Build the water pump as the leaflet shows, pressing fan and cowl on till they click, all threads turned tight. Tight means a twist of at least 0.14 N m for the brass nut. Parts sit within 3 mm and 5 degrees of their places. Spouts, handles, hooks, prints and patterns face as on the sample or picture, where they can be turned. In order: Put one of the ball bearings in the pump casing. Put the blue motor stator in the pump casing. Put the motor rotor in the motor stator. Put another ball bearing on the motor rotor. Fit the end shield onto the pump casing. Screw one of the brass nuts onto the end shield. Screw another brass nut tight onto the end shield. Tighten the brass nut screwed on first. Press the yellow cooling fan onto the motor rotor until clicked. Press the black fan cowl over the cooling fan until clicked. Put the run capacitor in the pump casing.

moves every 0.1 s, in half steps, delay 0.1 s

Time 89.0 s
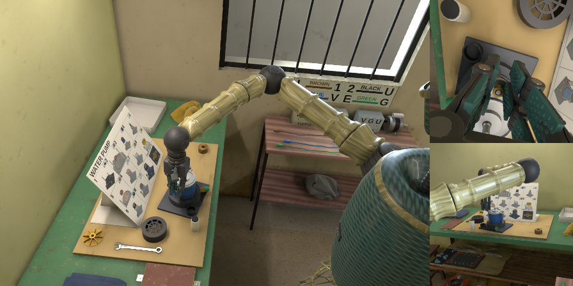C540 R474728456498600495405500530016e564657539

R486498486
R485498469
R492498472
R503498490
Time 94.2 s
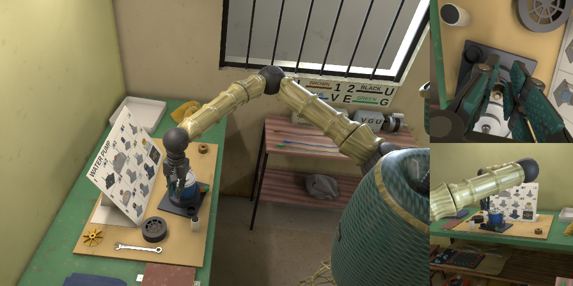C540 R473728454498600495405500530016e563657538

R495500512
R487500484
R485500469
R494500474
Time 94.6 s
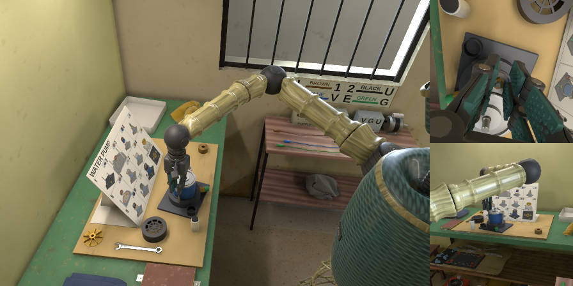C540 R473728455499600495405500530017e561657536

R503500490
R515500513
R514498530
R506498526
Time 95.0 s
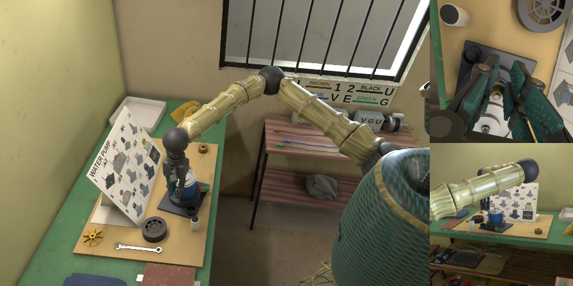C540 R473728454498600495405500530016e563657538

R494498510
R486498486
R485500469
R490500471
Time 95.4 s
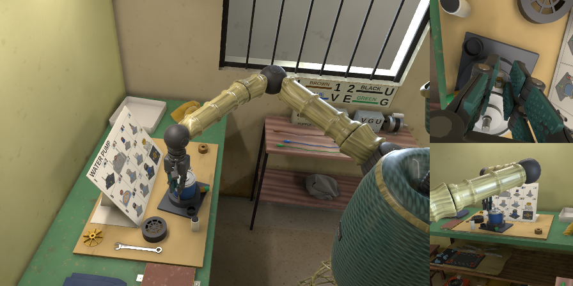C540 R473727455499600495405500530016e561657536

R505500488
R512498513
R514498530
R506498526
